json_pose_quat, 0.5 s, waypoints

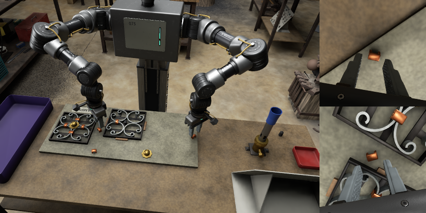R 506 -158 935, 0 0 -100, -69 -72 0, 37. L 468 310 920, 0 0 -100, 71 -71 0, 37. Base. Camera 1251 243 1798, -72 -10 -68, -16 99 2
{"right": {"position": [0.506, -0.158, 0.935], "rotation": [0.000, -0.928, 0.373, 0.000], "gripper": 0.037}, "left": {"position": [0.468, 0.310, 0.920], "rotation": [0.001, -0.924, -0.384, -0.001], "gripper": 0.037}, "base": [0.000, 0.000, 0.000]}

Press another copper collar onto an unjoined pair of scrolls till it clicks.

{"right": {"position": [0.511, -0.163, 0.918], "rotation": [0.000, -0.939, 0.343, -0.001]}}
